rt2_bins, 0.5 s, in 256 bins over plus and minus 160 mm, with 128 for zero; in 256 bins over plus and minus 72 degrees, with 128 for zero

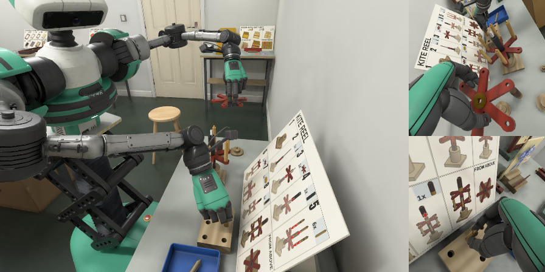R 617 -138 75, 17 19 -97, 61 -79 -5, 1, tips 15 34 124, 16 57 125, 7 44 71, -10 40 63, -21 39 57. L 512 245 233, -1 0 -100, -46 89 0, 55, tips 15 -11 125, 23 -81 126, 7 -82 126, -10 -43 56, -22 -41 51. Base. Camera 722 -513 549, -33 79 -52, 93 37 -3

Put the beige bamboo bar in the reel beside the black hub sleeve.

0 128 128 134 128 128 128 255 128 128 128 128 128 128 128 128 126 128 128 127 128 129 126 128 128 128 128 128 128 149 128 128 128 128 128 128 128 128 128 128 128 128 128 128 128 128 128 128
